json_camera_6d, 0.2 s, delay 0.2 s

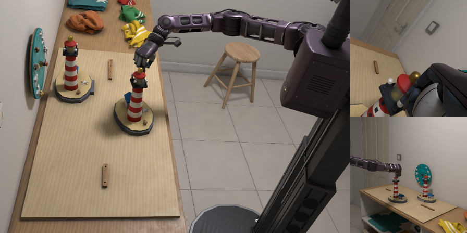R -121 -172 1390, -26 87 41, -51 24 -83, 0, tips 18 37 68, 14 41 105, 5 37 63, -9 34 56, -19 32 50. Base. Camera 1032, 17 -75 -64
{"arm": {"position": [-0.121, -0.172, 1.390], "rotation": [0.822, 0.423, -0.381, -0.507, 0.243, -0.827], "gripper": 0.000, "thumb": [0.018, 0.037, 0.068], "index": [0.014, 0.041, 0.105], "middle": [0.005, 0.037, 0.063], "ring": [-0.009, 0.034, 0.056], "little": [-0.019, 0.032, 0.050]}, "base": [0.000, 0.000, 0.000]}

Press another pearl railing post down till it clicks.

{"arm": {"position": [-0.119, -0.182, 1.381], "rotation": [0.823, 0.419, -0.383, -0.510, 0.251, -0.823], "gripper": 0.000, "thumb": [0.018, 0.037, 0.068], "index": [0.014, 0.039, 0.104], "middle": [0.005, 0.037, 0.063], "ring": [-0.009, 0.034, 0.056], "little": [-0.018, 0.032, 0.050]}, "base": [0.000, 0.000, 0.000]}
